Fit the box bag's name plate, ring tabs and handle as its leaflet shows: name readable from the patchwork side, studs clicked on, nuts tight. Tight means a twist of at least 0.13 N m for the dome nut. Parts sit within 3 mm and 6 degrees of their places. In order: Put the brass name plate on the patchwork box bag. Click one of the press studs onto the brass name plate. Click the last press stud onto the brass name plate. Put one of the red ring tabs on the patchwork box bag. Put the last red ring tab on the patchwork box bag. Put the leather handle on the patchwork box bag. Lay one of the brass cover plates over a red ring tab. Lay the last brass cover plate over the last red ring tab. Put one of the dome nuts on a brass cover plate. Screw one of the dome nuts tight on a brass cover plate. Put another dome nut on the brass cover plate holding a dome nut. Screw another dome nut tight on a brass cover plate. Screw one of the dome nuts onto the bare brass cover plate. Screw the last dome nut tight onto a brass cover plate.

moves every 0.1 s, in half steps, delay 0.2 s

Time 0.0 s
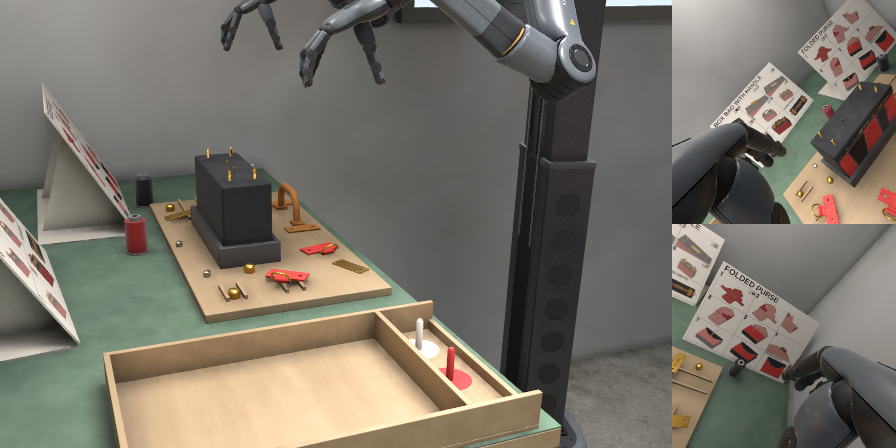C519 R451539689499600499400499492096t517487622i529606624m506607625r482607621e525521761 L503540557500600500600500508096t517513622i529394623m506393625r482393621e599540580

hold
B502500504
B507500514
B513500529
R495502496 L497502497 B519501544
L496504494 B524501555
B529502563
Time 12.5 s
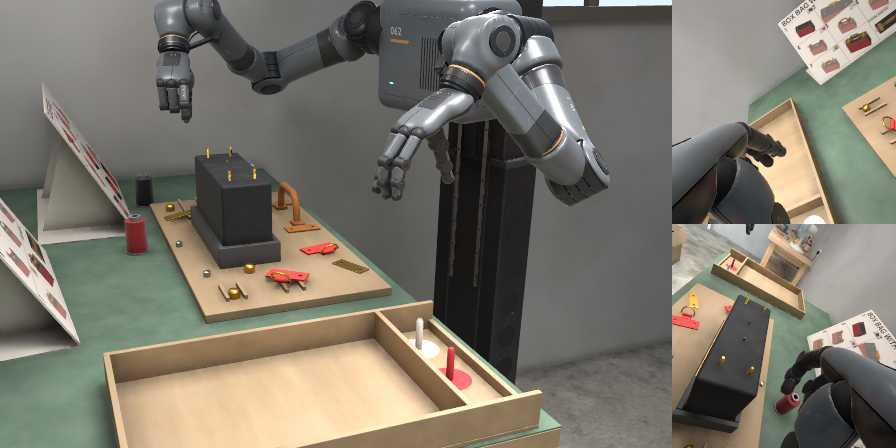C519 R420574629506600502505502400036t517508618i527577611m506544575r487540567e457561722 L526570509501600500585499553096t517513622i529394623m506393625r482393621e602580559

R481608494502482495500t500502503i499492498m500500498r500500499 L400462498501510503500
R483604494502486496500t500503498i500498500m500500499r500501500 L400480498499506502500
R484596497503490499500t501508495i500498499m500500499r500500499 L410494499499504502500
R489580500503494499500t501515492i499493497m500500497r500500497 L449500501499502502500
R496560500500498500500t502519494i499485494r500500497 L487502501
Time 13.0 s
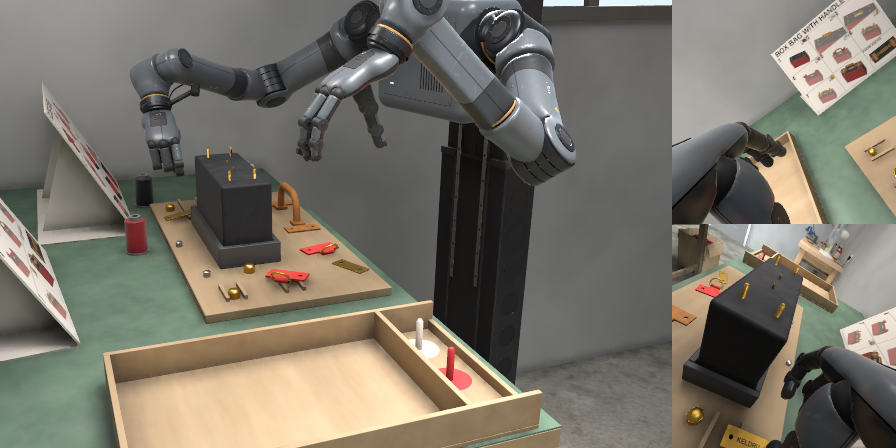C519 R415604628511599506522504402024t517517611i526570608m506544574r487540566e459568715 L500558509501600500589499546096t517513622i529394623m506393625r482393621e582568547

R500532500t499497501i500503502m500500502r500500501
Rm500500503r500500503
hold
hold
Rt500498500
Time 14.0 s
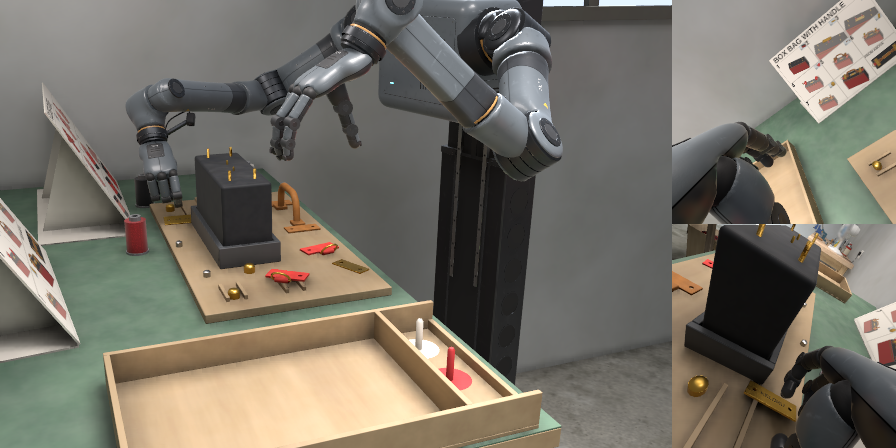C519 R413618627511599508524505403022t517520608i526572609m506544575r487540567e460571711 L494558509500600500589500545096t517513622i529394623m506393625r482393621e578567547

R503506488506504505500
R504506491507504503500
R502504490505504502500
R502506490505504502500
R504506491507504503500
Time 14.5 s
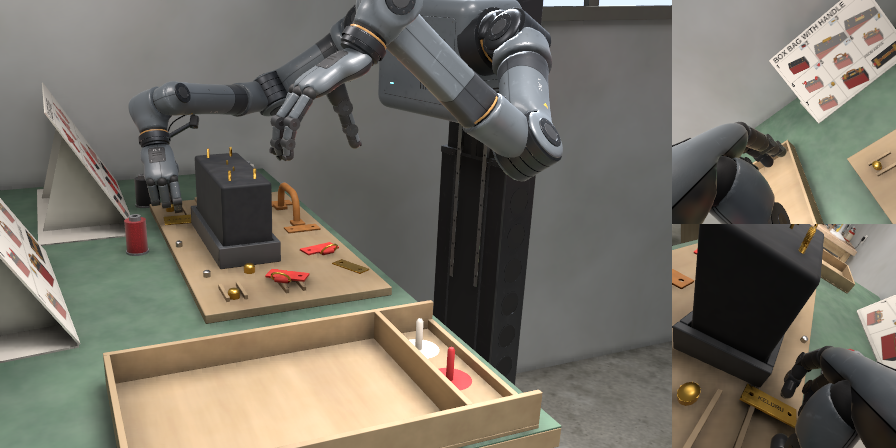C519 R414619625508599513520511403022t517520608i526572609m506544575r487540567e460571709 L494558509500600500589500545096t517513622i529394623m506393625r482393621e578567547

R504506491507504503500
R502506490505504502500
R502504490505504502500
R502504490505502502500
R502508495504502502500
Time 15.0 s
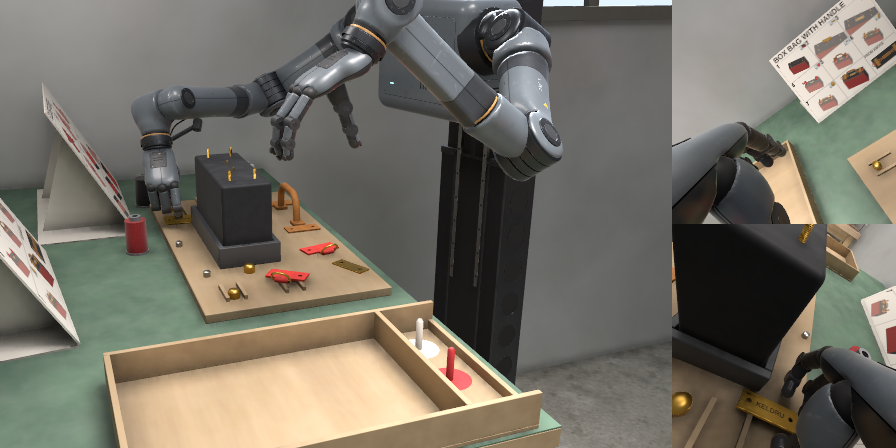C519 R415621622506598519516518403022t517520608i526572609m506544575r487540567e459571707 L494558509500600500589500545096t517513622i529394623m506393625r482393621e578567547

R501512498
R500512500
R500510500
R502510501
R502512501
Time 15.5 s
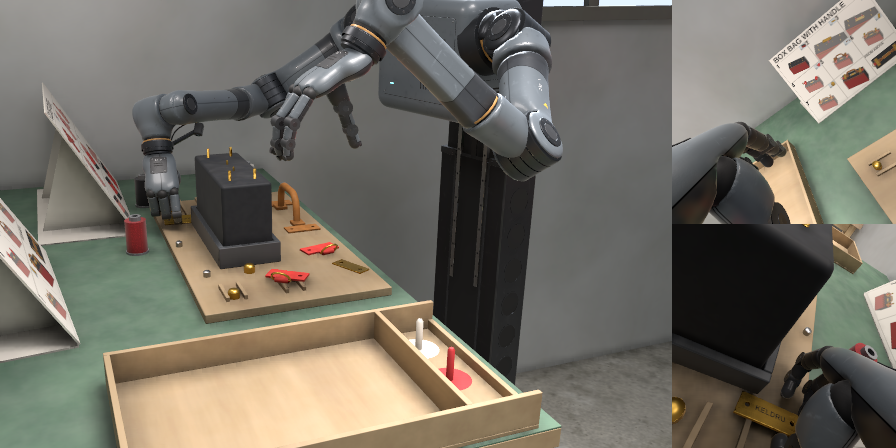C519 R415623621505598521514520403022t517520608i526572609m506544575r487540567e460572705 L494558509500600500589500545096t517513622i529394623m506393625r482393621e578567547

R500512500
R500512500
R499498502
Ri500502501
hold
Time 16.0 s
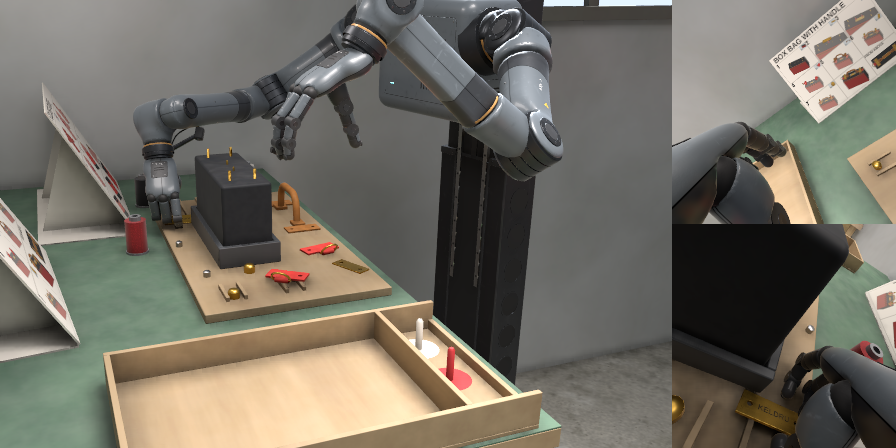C519 R415625621505598521514520403021t517520608i526571608m506544575r487540567e460573704 L494557509500600500589500545096t517513622i529394623m506393625r482393621e578567547

hold
hold
hold
Rt500505500i499495500
hold
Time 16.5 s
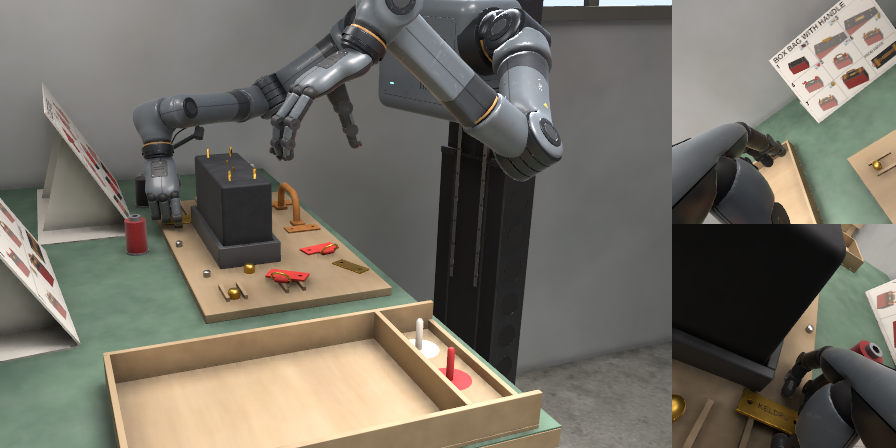C519 R415625621505598521514520403022t517520608i526573609m506544575r487540567e460572705 L494558509500600500589500545096t517513622i529394623m506393625r482393621e578567547

hold
Ri499495500
Rt500501500i499495500
Rt500501500
Rt500503500i499495500
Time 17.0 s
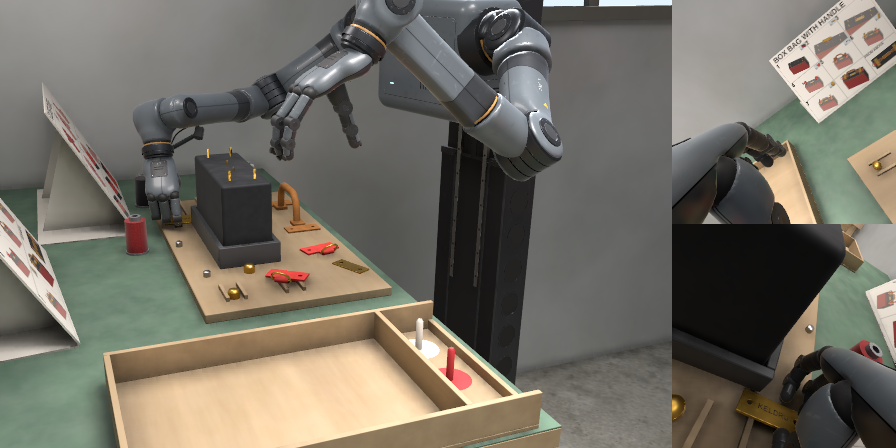C519 R415625621505598521514520403013t517525608i526566609m506544575r487540567e460572705 L494558509500600500589500545096t517513622i529394623m506393625r482393621e578567547

Rt500504500i499495500
Rt500504500i499495500
Rt500499500i499495500
Ri499495500
Ri499495500
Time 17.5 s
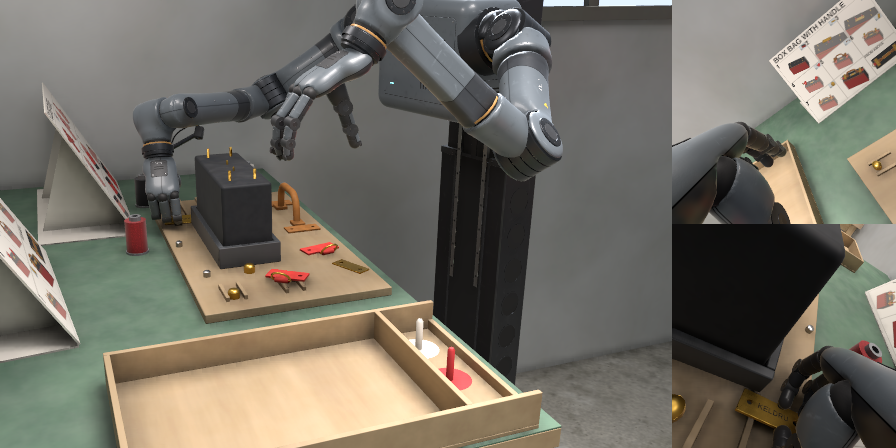C519 R415625621505598521514520403007t517528608i525559609m506544575r487540567e460572705 L494558509500600500589500545096t517513622i529394623m506393625r482393621e578567547

Ri499495500
Ri499495500
Rt501504499i500499499r500500499
Rt501508498i500497498m500500497r500500497
Rt501510497i500495497
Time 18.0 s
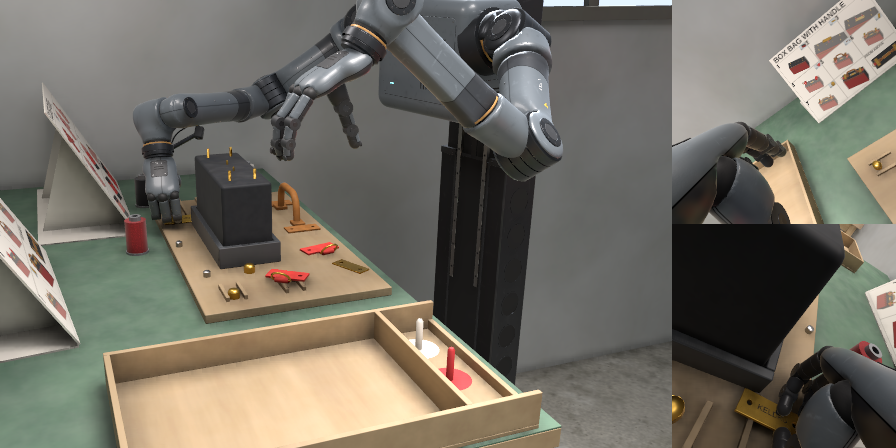C519 R415625621505598521514520403005t517526608i524551608m506544575r487540567e460572705 L494558508500600500589500545096t517513622i529394623m506393625r482393621e578567547

Rt500504499i500498499m500500497r500500497
Rt500503499i500498500m500500497r500500497
Rt500502500m500500497r500500497
Ri500499501m500500497r500500497
Rt500503500m500500497
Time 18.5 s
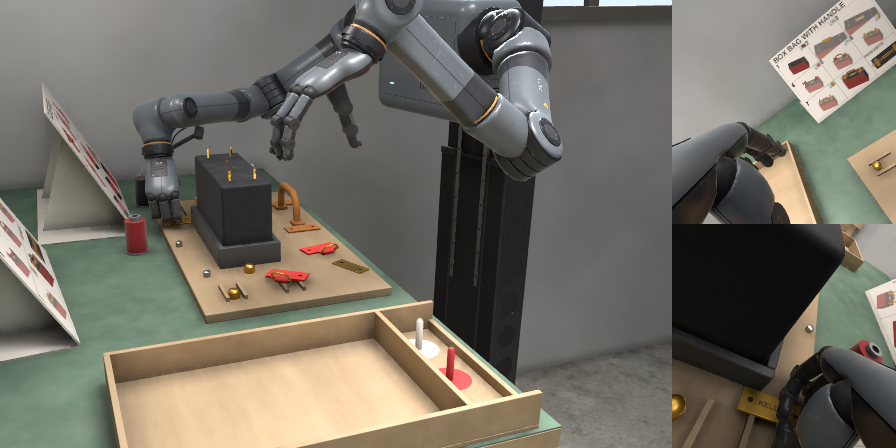C519 R415625621505598521514520403000t518533606i524548606m506544570r487540562e460572705 L494558509500600500589500545096t517513622i529394623m506393625r482393621e578567547

Rt501504499i500498500m500500497r500501498
Rt500502499i500501500m500500499
Rt500496501i501512502m500500503r500500502
Rt500490501i502519502m500500506r500499506
Rt500487501i502521502m500500507r500499507
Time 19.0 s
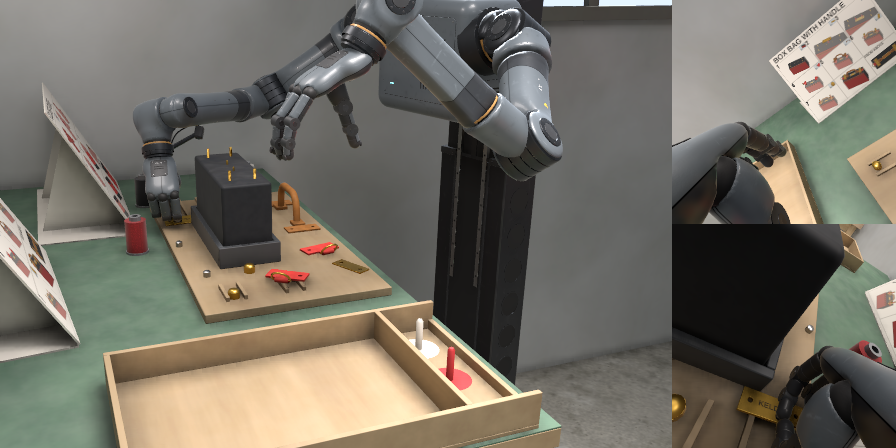C519 R415625621505598521514520403000t517533607i524547607m506544567r487541559e460572705 L494558509500600500589500545096t517513622i529394623m506393625r482393621e578567547

Rt500490501i502521501m500500505
Rt500493500i502517500
Rt500497500i501513500
Ri500501500
R500498500i500498501
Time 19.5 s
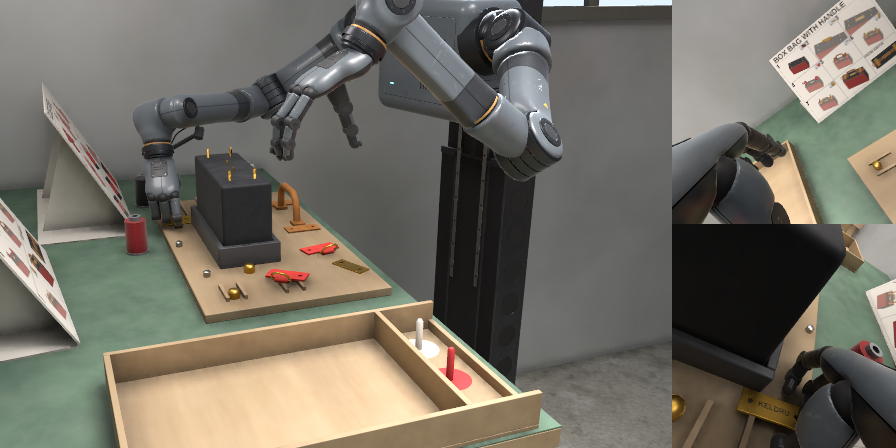C519 R415625621505598521514520403024t517520608i527576608m506544575r487540566e460572705 L494558509500600500589500545096t517513622i529394623m506393625r482393621e578567547

R500494500i500496501
R500492500496498500500i500497501
R501492498488496497500
R502496496481494494500
R500498496479494493500
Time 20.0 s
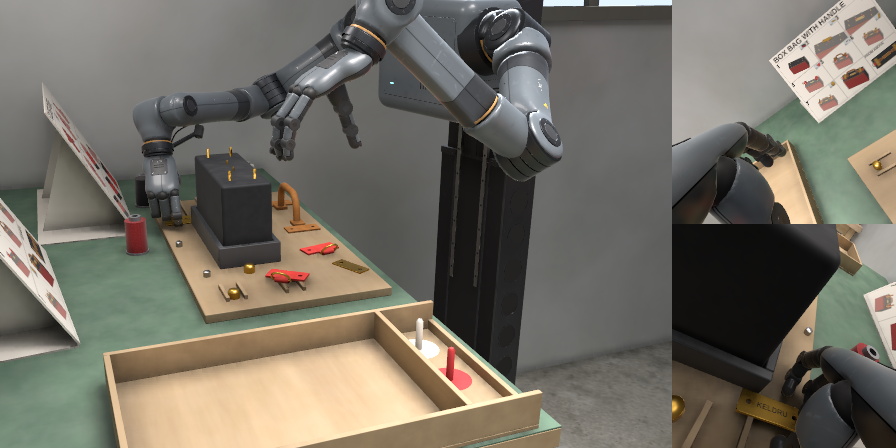C519 R415624621506598519515518403024t517519608i527575609m506544575r487540566e460572705 L494558508500600500589500545096t517513622i529394623m506393625r482393621e578567547

R499500497483496494500
hold
R500500500498498499500
hold
hold
